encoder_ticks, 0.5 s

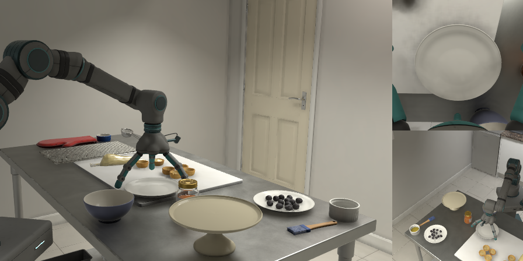R joints -60 23 13 79 0 65 134, 384 490 49, 0 0 -100, 28 -96 0, 184, tips 0 -132 159, 115 66 161, -115 66 161. Camera 735 -858 507, -14 97 -19, 99 15 1
1368,2310,2192,2952,2050,2787,3569,184,0,-132,159,115,66,161,-115,66,161

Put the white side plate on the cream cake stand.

1368,2317,2199,2953,2050,2771,3569,184,0,-116,172,101,58,172,-101,58,172
